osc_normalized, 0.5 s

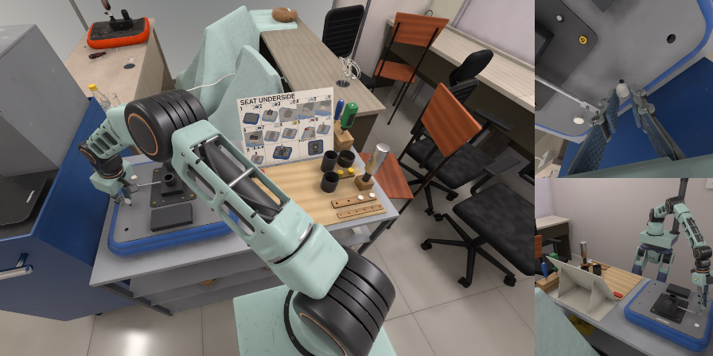R 534 508 112, 15 27 -95, -87 49 0, 19. Base. Camera -7 117 774, 61 -14 -78, -23 -97 0

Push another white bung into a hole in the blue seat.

[-0.002, -0.001, -0.135, 0.000, 0.000, 0.000, 0.84, 0.000, 0.000, 0.000]
